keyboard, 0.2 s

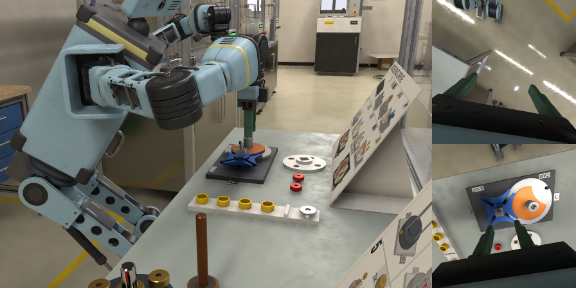R 84 312 1040, 0 100 0, 23 -1 97, 44. L 10 246 1582, 0 100 1, -6 -1 100, 110. Base. Camera 422, 0 32 95, 100 1 0

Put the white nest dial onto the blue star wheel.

R> d45 r3 w6 q5 z13
